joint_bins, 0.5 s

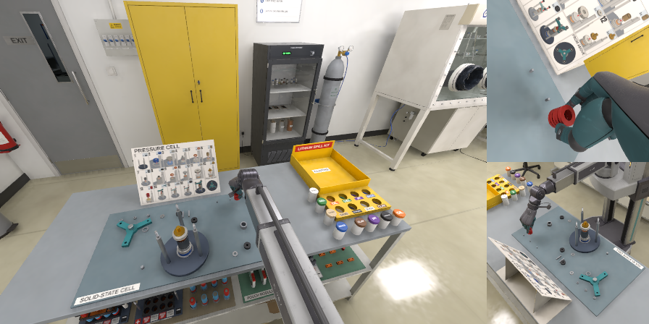R joints -18 91 133 6 -53 -26, 733 243 73, 11 -14 -98, 78 63 0, 5, tips 15 32 122, 15 73 123, 7 32 73, -8 28 67, -17 30 58. Torso joints 609. Base. Camera 43 176 757, 82 4 -57, 5 -100 0

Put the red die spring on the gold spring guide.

99 151 88 106 107 163 0 128 128 128 128 128 128 128 129 126 127 129 126 128 129 127 128 128 128 128
